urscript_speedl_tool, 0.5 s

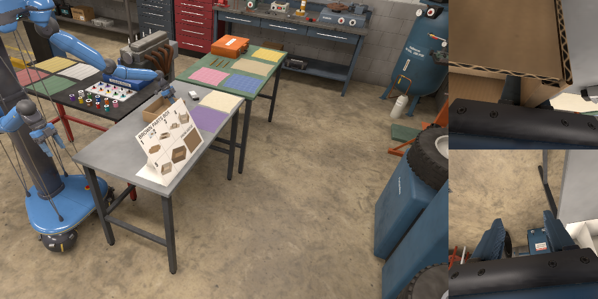R -745 921 1088, 39 91 -17, 42 -1 91, 60. L -280 1066 1809, 50 84 -20, 39 -1 92, 14. Base. Camera 1093, 4 62 78, 100 -6 0

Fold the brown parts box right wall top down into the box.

speedl(in_tool([0.000, 0.000, 0.000, 0.00, 0.00, 0.00]), a=5) # right
rq_move(91) # right
speedl(in_tool([-0.002, 0.000, -0.003, 0.01, 0.00, -0.01]), a=5) # left
rq_move(169) # left
set_base([0.000, 0.000, 0.000])
